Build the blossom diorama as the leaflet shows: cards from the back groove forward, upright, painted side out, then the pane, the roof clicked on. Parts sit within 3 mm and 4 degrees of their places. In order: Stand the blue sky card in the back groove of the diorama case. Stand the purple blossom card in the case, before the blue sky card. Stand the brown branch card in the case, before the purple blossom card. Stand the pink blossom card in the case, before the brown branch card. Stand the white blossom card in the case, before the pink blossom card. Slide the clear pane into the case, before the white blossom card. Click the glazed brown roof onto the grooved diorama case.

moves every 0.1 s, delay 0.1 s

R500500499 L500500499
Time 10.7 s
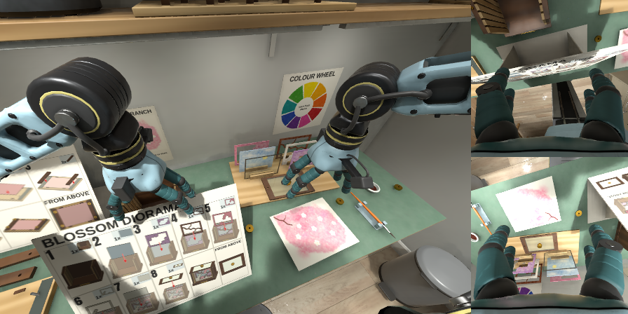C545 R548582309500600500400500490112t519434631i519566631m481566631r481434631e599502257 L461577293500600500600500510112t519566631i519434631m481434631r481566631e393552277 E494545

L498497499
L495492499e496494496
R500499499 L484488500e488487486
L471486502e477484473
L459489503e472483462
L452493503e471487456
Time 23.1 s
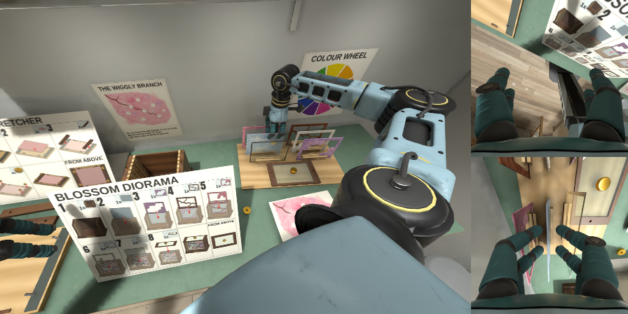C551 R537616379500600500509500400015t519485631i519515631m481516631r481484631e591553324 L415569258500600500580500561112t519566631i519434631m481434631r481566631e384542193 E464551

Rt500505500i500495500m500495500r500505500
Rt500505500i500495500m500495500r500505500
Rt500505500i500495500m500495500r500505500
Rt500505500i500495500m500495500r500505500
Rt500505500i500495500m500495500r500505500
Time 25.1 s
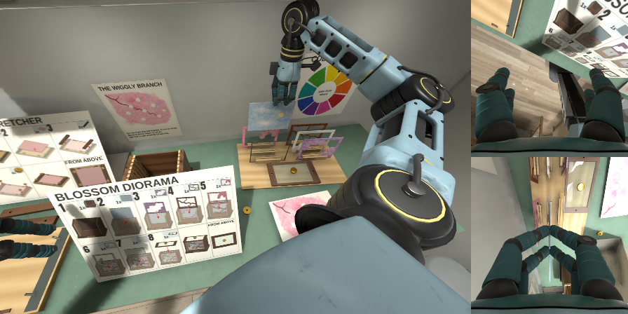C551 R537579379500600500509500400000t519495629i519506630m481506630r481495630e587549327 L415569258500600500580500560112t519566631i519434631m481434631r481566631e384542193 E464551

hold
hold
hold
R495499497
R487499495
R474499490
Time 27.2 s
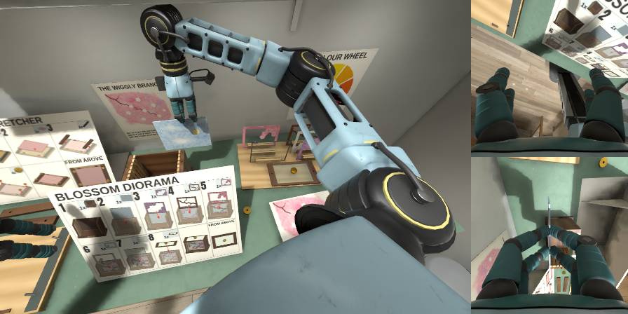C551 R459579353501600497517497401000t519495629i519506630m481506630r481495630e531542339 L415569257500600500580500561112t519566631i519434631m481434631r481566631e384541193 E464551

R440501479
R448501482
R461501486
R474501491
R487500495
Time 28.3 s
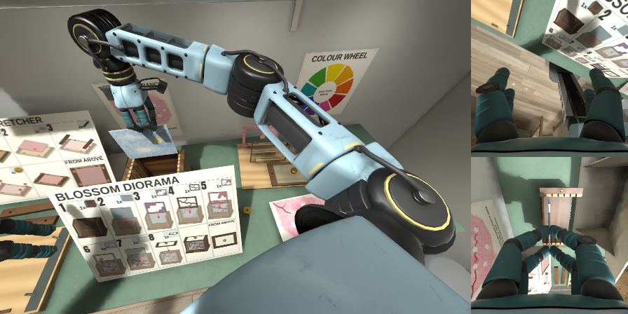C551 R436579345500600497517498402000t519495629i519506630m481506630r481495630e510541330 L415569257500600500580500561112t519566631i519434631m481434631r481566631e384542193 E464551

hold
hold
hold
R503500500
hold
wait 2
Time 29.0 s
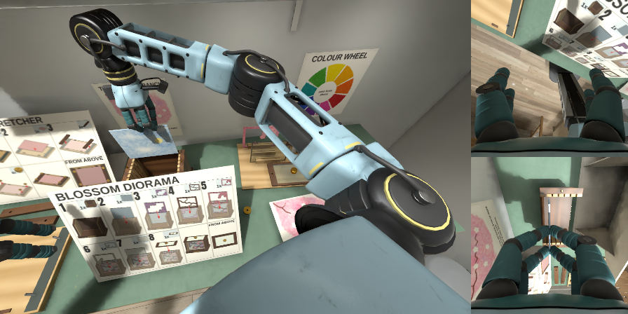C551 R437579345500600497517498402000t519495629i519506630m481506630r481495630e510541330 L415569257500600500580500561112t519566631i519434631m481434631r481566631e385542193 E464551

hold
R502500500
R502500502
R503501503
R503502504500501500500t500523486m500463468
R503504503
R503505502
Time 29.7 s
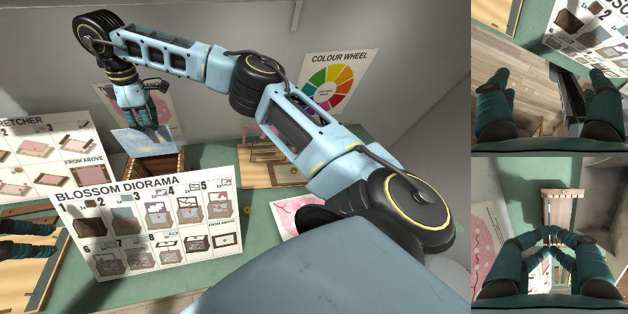C551 R437580346500600497517497401000t519495630i519506630m481506630r481495630e510541330 L415569257500600500580500561112t519566631i519434631m481434631r481566631e385541193 E464551

R502505500
R502505500
R502505499
R502505500
R501504500
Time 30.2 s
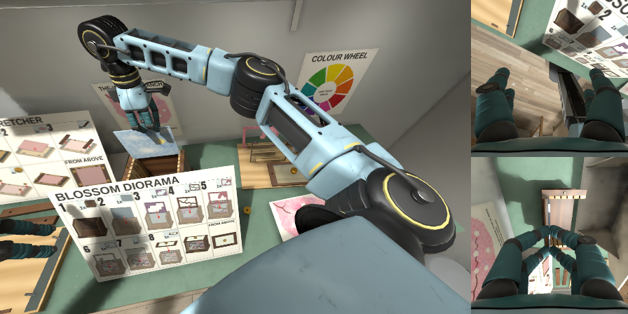C551 R437583347500600497517497401000t519495630i519506630m481506630r481495630e511542331 L415569257500600500580500561112t519566631i519434631m481434631r481566631e385542193 E464551

hold
R501501499
hold
hold
hold
R502504499
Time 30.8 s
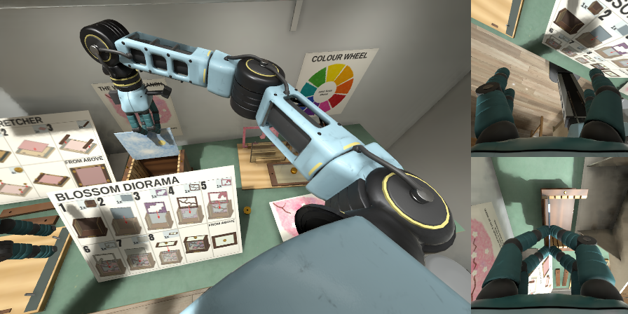C551 R437584347500600497517497401000t519495630i519506630m481506630r481495630e511543331 L415569257500600500580500561112t519566631i519434631m481434631r481566631e385541193 E464551

R502510499
R502520500
R502529500
R502537500
R502541499
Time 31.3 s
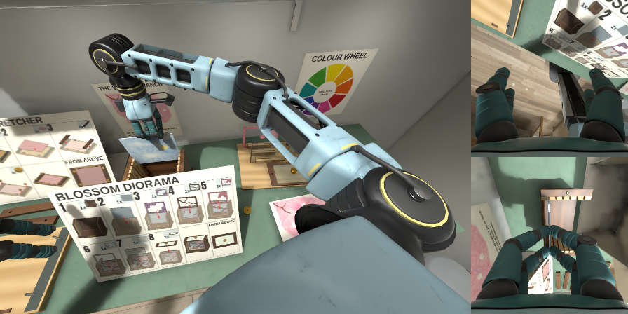C551 R437593347500600497516497401000t519495630i519506630m481506630r481495630e512547332 L415569257500600500580500561112t519566631i519434631m481434631r481566631e384542193 E464551

R502542499
R502539499
R502531500
R502521499
R501512499
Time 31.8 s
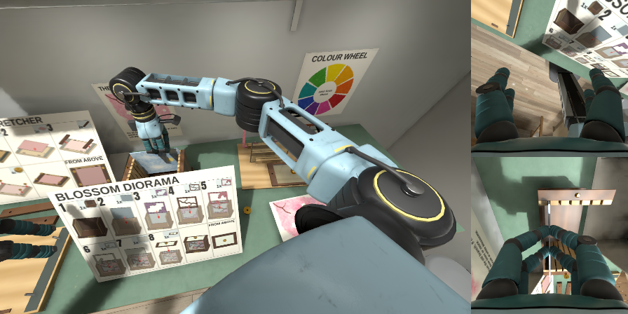C551 R437608347500600497517497401000t519495630i519506630m481506630r481495630e513554333 L415569257500600500580500561112t519566631i519434631m481434631r481566631e384541193 E464551

hold
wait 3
Rt500512494i500478487m500478487r500521488
Rt500501500i500501500m500501500r500501500
Rt500498500i500502500m500502500r500498500
Rt500496500i500504500m500504500r500496500
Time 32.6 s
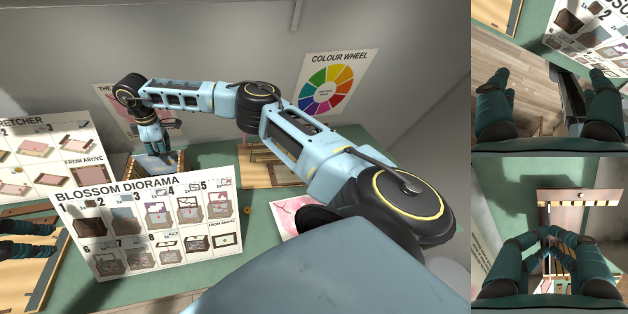C551 R437609347500600497517497401000t519494630i519508631m481508631r481493631e513555333 L415569257500600500580500561112t519566631i519434631m481434631r481566631e384541193 E464551

Rt500490500i500509500m500509500r500490500
Rt500488501i500510500m500510500r500489500
Rt500492501i500508500m500507500r500492500
Ri500504500
Ri500501500m500501500
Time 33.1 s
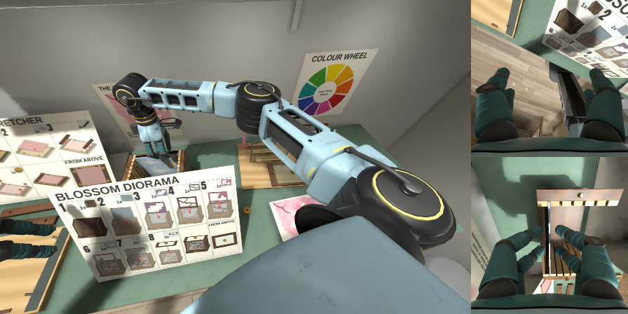C551 R437609347500600497517497401020t519482631i519518631m481517631r481483631e513555333 L415569257500600500580500561112t519566631i519434631m481434631r481566631e384541193 E464551

hold
hold
R502494500t500499500i500501500m500502500r500498500
R503487500
R507478500
R514472501i500501500
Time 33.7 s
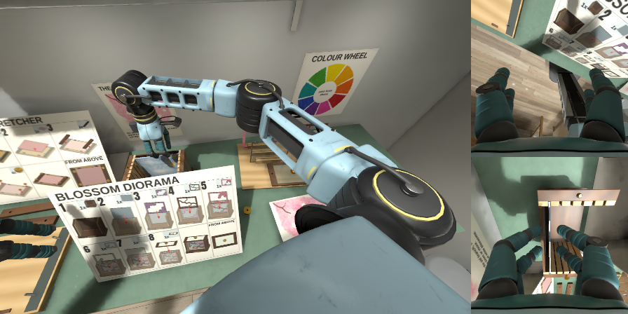C551 R438606347500600497516498401022t519481631i519519631m481519631r481481631e513553333 L415569257500600500580500561112t519566631i519434631m481434631r481566631e385542193 E464551

R527476503
R542484506500501500500
R555493508
R565498510
R570501510500501499500
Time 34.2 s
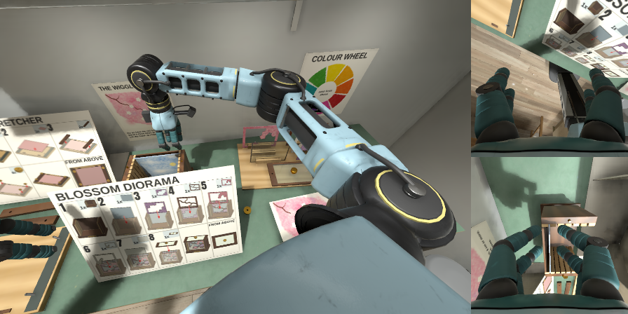C551 R454599350499600498516499401023t519481631i519519631m481519631r481480631e531551340 L415569257500600500580500561112t519566631i519434631m481434631r481566631e385542193 E464551

R572502510
R572502509
R572502509499501499500
R572502509
R571502510499501499500
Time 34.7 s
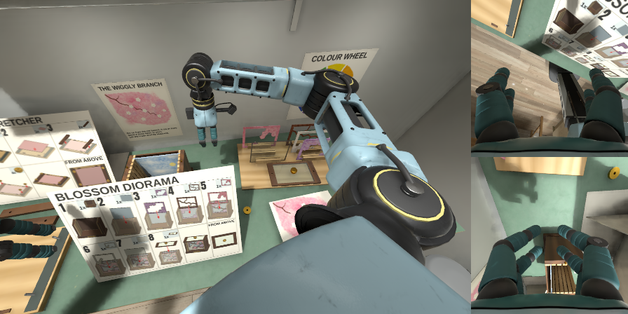C551 R483600355499600499514499401023t519481631i519519631m481519631r481480631e559552340 L415569257500600500580500561112t519566631i519434631m481434631r481566631e384542193 E464551

R571502510
R571502510500501498500
R572502509500502498500
R572502509
R571502509
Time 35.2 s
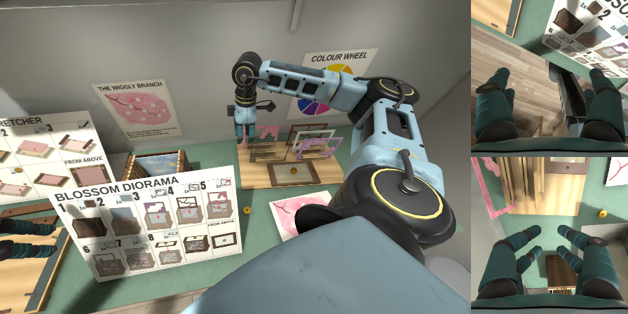C551 R513601359499600499513499401023t519481631i519519631m481519631r481480631e583552330 L415569257500600500580500561112t519566631i519434631m481434631r481566631e384542193 E464551

R571502510500501499500
R571502510
R571502510500501499500
R571502509500501499500
R571501509e526497465
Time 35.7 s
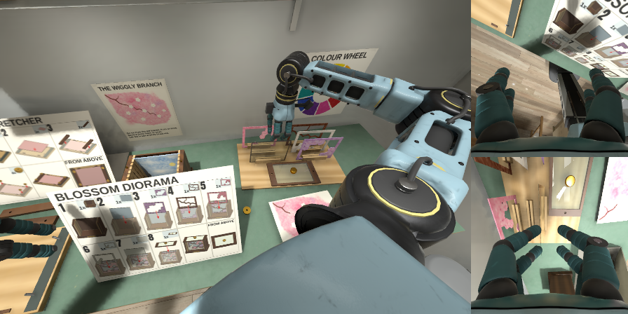C551 R542602365499600499511499401023t519481631i519519631m481519631r481480631e600550315 L415569258500600500580500561112t519566631i519434631m481434631r481566631e384542193 E464551

R570501509501501499500e522498467
R570501509e518500470
R570501509501502499500e514500474
R570502509
R568501509
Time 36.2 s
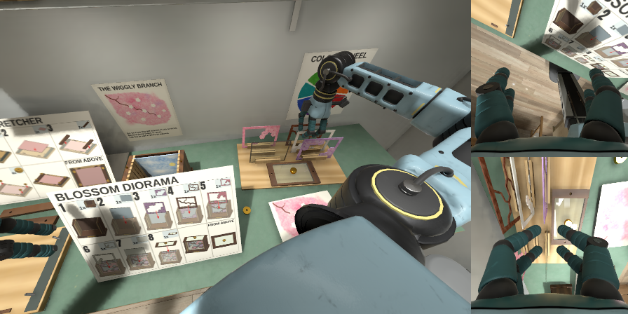C551 R571603370499600500510500400023t519481631i519519631m481519631r481480631e608550302 L415569258500600500580500561112t519566631i519434631m481434631r481566631e384542194 E464551

R565502508
R555507507
R542513505501501499500
R526517503
R514516501
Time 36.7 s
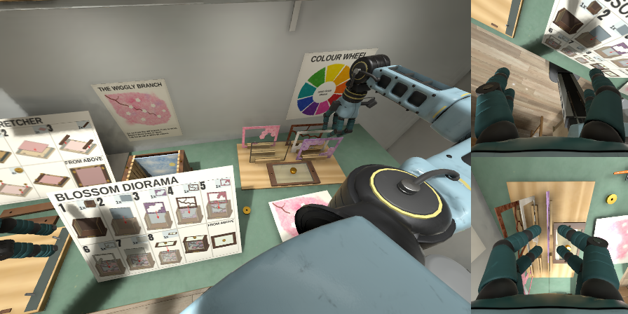C551 R592609372499600500506500400023t519481631i519519631m481519631r481480631e608551297 L413571261500600500581500559112t519566631i519434631m481434631r481566631e380544198 E464551

R505511500
hold
hold
hold
R500499498
hold
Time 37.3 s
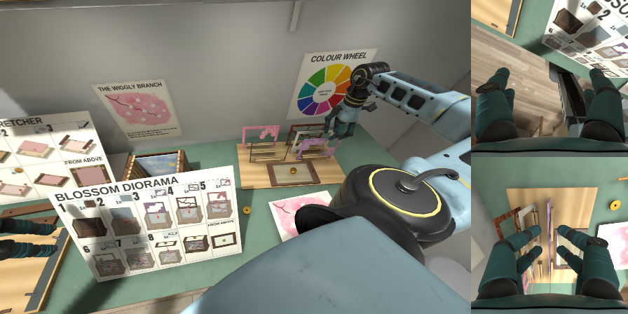C551 R594610373500600500508500400023t519481631i519519631m481519631r481480631e609549298 L415569258500600500580500561112t519566631i519434631m481434631r481566631e384542194 E464551

R500501498
R499504499
R499507498
R499511498
R500512498
R500511498e500504501
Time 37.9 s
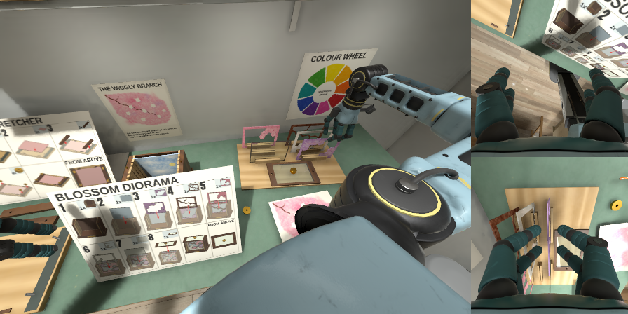C551 R594613373500600500508500400023t519481631i519519631m481519631r481480631e609549298 L415569258500600500580500560112t519566631i519434631m481434631r481566631e384542194 E464551

R500508498
hold
hold
hold
hold
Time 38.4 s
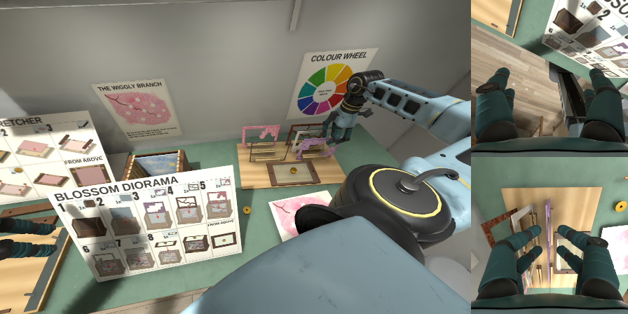C551 R594618372500600500506500400023t519481631i519519631m481519631r481480631e608552297 L413571261500600500581500559112t519566631i519434631m481434631r481566631e380544198 E464551

hold
hold
R498499498
hold
hold
R499498499
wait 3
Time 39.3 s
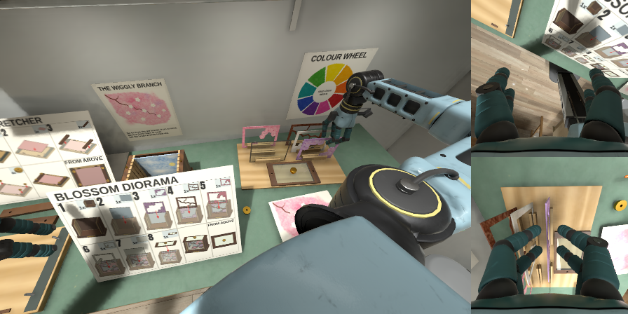C551 R593615373500600500508500400023t519481631i519519631m481519631r481480631e609549298 L415569258500600500580500560112t519566631i519434631m481434631r481566631e384542194 E464551

Rt500505500i500496500m500496500r500504500
hold
Rt500505500i500496500m500496500
Rt500505500i500496500m500496500r500504500
Rt500505500i500496500m500496500r500504500
Rt500505500i500496500m500496500
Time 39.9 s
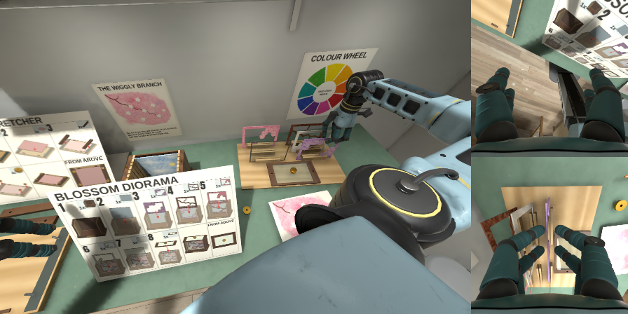C551 R594618372500600500506500400011t519487631i519515631m481515631r481485631e608552297 L413571261500600500581500559112t519566631i519434631m481434631r481566631e380544198 E464551

Rt500505500i500496500m500496500r500504500
Rt500505500i500496500m500496500r500504500
Rt500505500i500496500m500496500
Ri500496500m500496500r500504500
Rt500500499i500501500m500496500r500504500
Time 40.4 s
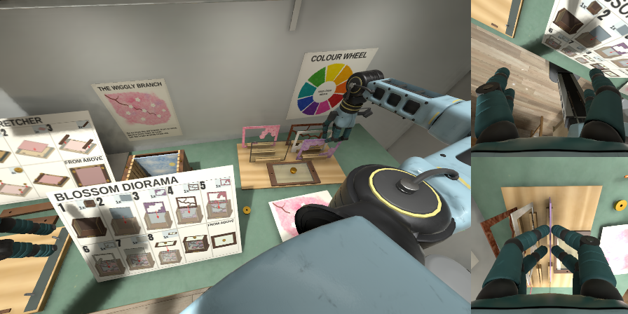C551 R594618372500600500506500400000t519494631i519510631m481510631r481490631e608552297 L413571261500600500581500559112t519566631i519434631m481434631r481566631e380544198 E464551

Ri500501500m500501500
R500496499r500504501
R500490499t500507497i500490496m500491496r500507497
R500478498t500517491i500474486m500474485r500522486
R500464498t500525484i500463473m500462472r500534473
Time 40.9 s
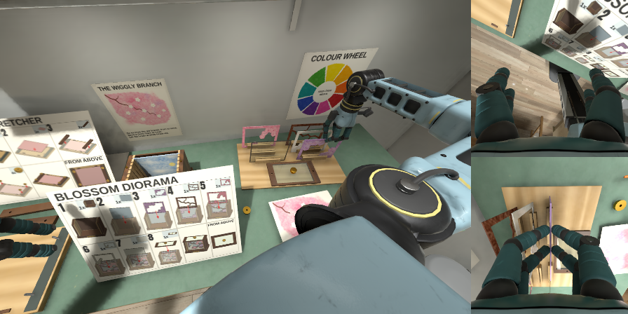C551 R594616372500600500506500400000t519495630i519509631m481509631r481494631e608551297 L413571261500600500581500559112t519566631i519434631m481434631r481566631e380544198 E464551

R499451498t500527482i500461469m500461469r500536469
R499441499r500535470
R500437499e498500506
R500438499499500500500t500525483e495501512
R500447498r500535471
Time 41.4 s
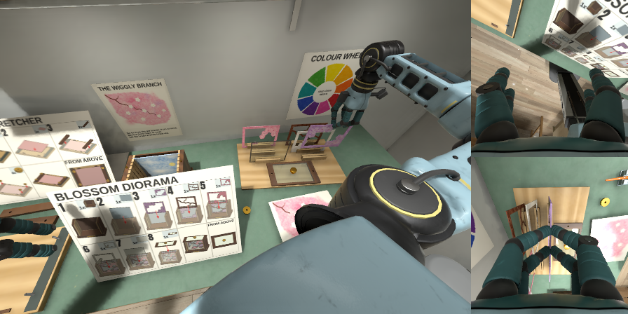C551 R594594372500600501506501400000t519496629i519507630m481507630r481496630e608551298 L413571261500600500581500559112t519566631i519434631m481434631r481566631e380544198 E464551

R500460498
R500474498
R500486499
hold
hold
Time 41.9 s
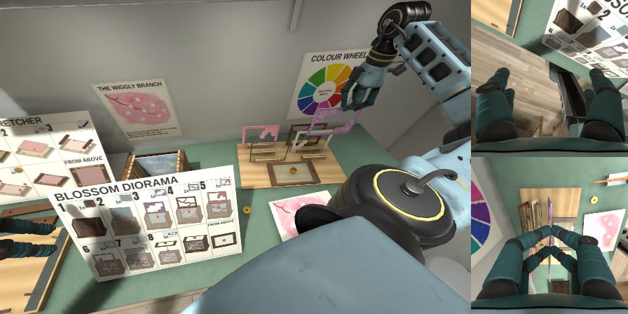C551 R593579373500600500508500400000t519496629i519507630m481507630r481496630e608548302 L415569258500600500580500560112t519566631i519434631m481434631r481566631e384542194 E464551

hold
R494499497
R487499496e500494499
R476499494e500493499
R464499492500499500500
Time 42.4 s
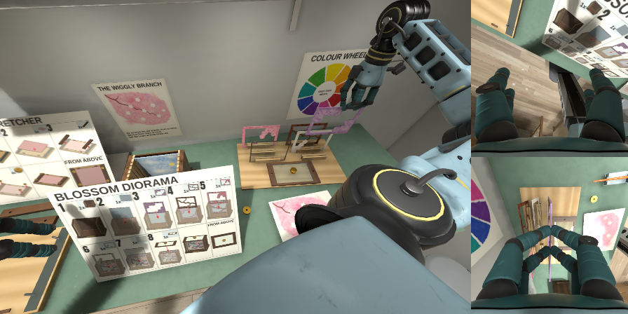C551 R591581371500600500506500400000t519496629i519507630m481507630r481496630e607549300 L413571261500600500581500559112t519566631i519434631m481434631r481566631e380544198 E464551

R451499489
R442499488499499501500
R436499486499499501500
R433499486499498501500
R432499485
